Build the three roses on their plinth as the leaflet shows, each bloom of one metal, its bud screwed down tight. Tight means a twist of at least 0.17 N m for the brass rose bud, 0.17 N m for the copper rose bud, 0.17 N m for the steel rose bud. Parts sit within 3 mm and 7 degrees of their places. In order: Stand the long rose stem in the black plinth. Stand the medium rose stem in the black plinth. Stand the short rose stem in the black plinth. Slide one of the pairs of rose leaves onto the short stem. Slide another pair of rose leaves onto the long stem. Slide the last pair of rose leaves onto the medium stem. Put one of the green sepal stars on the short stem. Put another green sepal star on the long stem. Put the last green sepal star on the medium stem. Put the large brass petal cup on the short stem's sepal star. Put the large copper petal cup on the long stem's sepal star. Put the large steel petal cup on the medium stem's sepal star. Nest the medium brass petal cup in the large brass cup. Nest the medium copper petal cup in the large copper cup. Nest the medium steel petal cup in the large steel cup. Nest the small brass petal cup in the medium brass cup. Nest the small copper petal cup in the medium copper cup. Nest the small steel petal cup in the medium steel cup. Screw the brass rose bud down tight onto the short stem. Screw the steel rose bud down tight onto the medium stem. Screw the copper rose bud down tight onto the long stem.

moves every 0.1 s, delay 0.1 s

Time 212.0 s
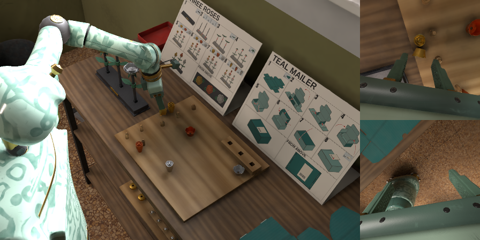C546 R546725315501600500516500401110e488682271 L483762522517598502513500401048e406683522

L500521500
L500525500
L500523500
L500517499
L499511500
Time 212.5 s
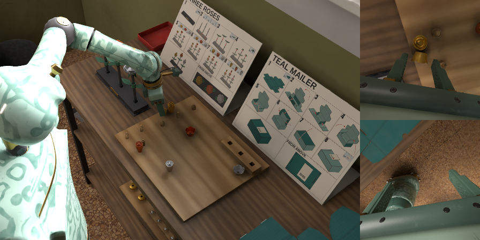C546 R546725315501600500516500401110e488682271 L483772522517598502513500401048e409685522

hold
L499501500
hold
hold
L500499500500500500460
L500499500500500500460
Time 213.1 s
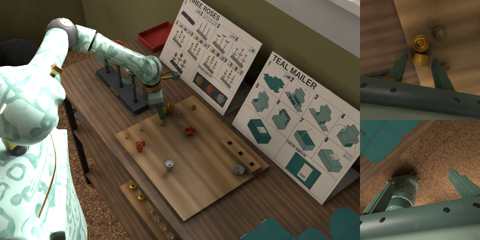C546 R546725315501600500516500401110e488682271 L483775523517598502513500401048e410686522

L500500500500500500466
hold
L499493500
L499480500
L499472499500501501500
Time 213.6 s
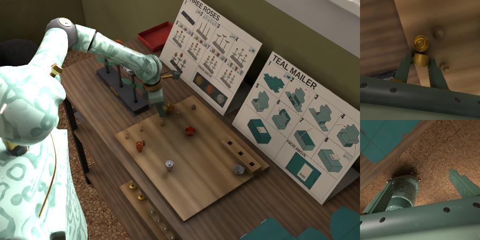C546 R546725315500600500516500401110e488682271 L483773523517598502513500401034e410686522

L499472499500501502500
L500478498499503506500
L501485496499506511500
L502490493499509514500
L503492491499509515500
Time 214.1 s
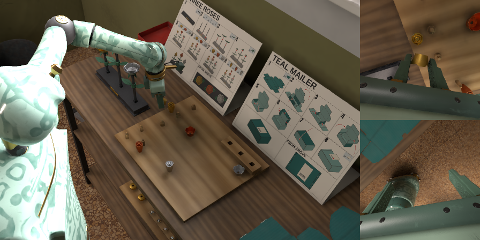C546 R546725315501600500516500401110e488682271 L483761521506600501506500400034e410684522

L504494490500509516500e534498497
L505496490501510516500
L505498490501510515500
L504500490502509515500
L505501491503509515500
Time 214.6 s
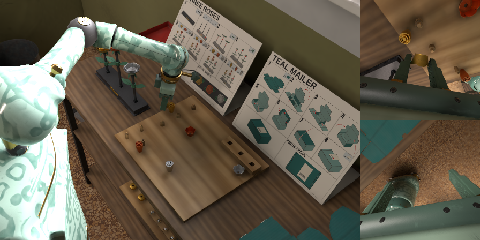C546 R546725315501600500516500401110e488682271 L486759516478598502488500401034e427684520

L505501491503509515500
L505502491503509515500
L505503491504509515500
L505503492504509515500
L505503493505509514500
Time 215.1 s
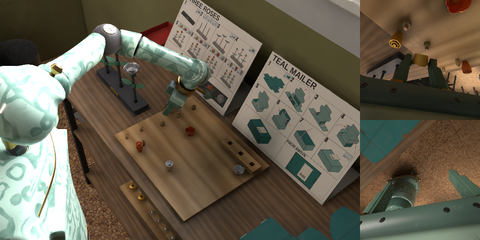C546 R546725315501600500516500401110e488682271 L488761512453587514472500404034e446685513

L504504493505510514500
L504505493506510514500
L505504493506509513500
L505505494507509513500
L505506494508510513500
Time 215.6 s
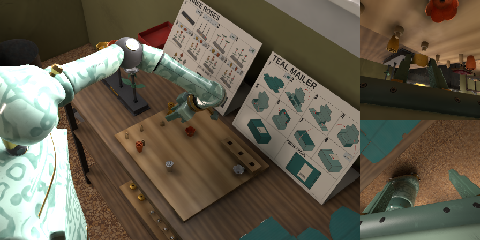C546 R546725315501600500516500401110e488682271 L491763508436570531456500410034e462689501

L505505495508510513500
L505505495508509512500
L505506495508509512500
L504504496507507510500
L502501498504504504500
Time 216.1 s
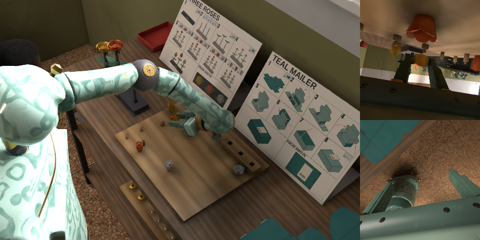C546 R546725315501600500516500401110e488682271 L494766505429548552441500419034e474697486

hold
hold
hold
L500507500
L500513500
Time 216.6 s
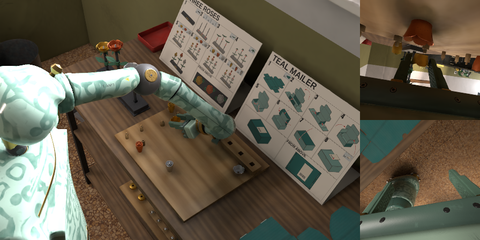C546 R546725315501600500516500401110e488682271 L494767505429545554439500421034e475698483

L500515500
L500513500
L499509500
L499505500
L499503500
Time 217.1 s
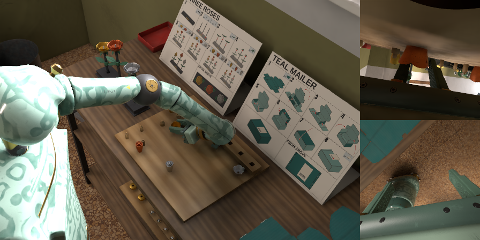C546 R546725315500600500516500401110e488682271 L494774505429545554439500421034e475705479

hold
hold
L500500500500500500530
hold
hold
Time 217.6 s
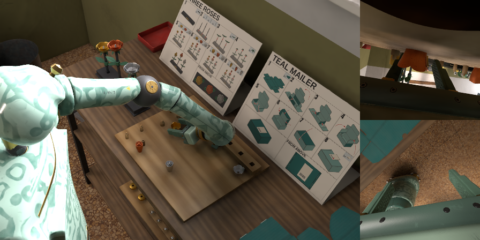C546 R546725315501600500516500401110e488682271 L494774505429545554439500421063e475706479

hold
L499497500
L500488500
L500478500
L499473500
L499476500
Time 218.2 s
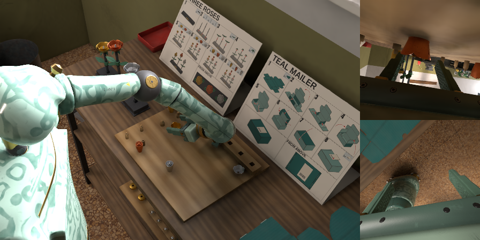C546 R546725315500600500516500401110e488682271 L495769505430545554439501421064e475701481

L499485500
hold
hold
hold
L500499499496497495488
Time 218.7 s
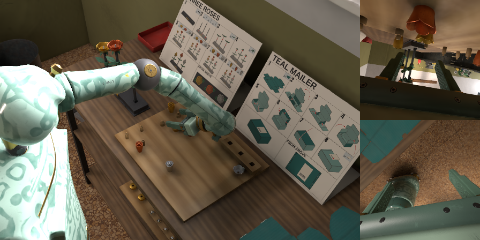C546 R546725315500600500516500401110e488682271 L494763505429545554439500421064e475695484

L500499498492494489500
L500499498490493487500
L500499498491492486500
L501499498492492486500
L501499498492492486500
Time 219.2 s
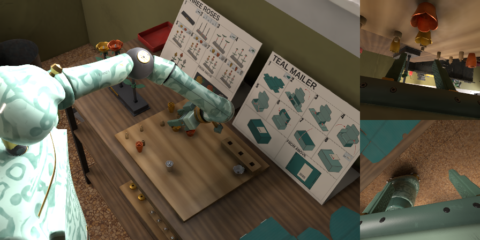C546 R546725315500600500516500401110e488682271 L495763504434564541447500415052e469691493

L500499498492493486500
L500500499492493485500
L500501500492492485500
L499502500493492485500
L499503500494493485500
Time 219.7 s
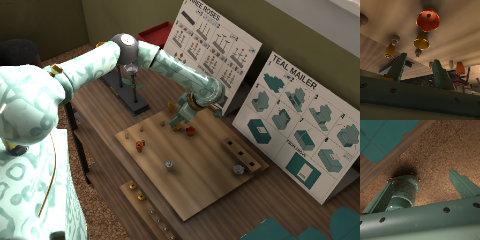C546 R546725315500600500516500401110e488682271 L495763504450584522460500408052e458687505

L499503500494493485500
L500502500495492485500
L500502501495492484500
L500502501495493484500
L500501501496493484500
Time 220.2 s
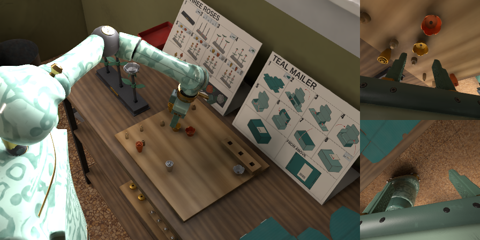C546 R546725315500600500516500401110e488682271 L495764504474596507474500404052e443687514

L500501501497493484500
L500501501497493485500
L500500501498495491500
L500500501499498497500
L500500500
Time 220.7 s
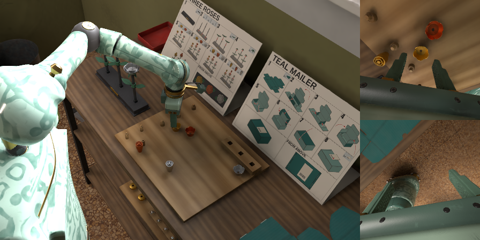C546 R546725315501600500516500401110e488682271 L496765504499600500485500401052e429687519

hold
hold
hold
hold
L500510499
L500519498
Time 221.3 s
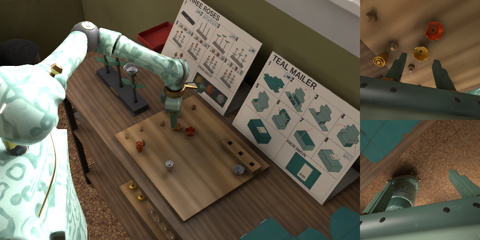C546 R546725315501600500516500401110e488682271 L496765504500600500486500401052e429687519

L500519498
L500513500
L500507500
hold
hold
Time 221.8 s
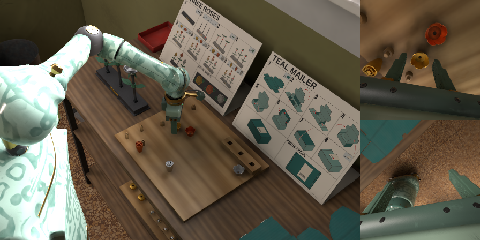C546 R546725315501600500516500401110e488682271 L496773504499600500486500401052e431690518

hold
L500499500500500499460
L499499500500500499460
L499499500500500500466
hold
L500494500
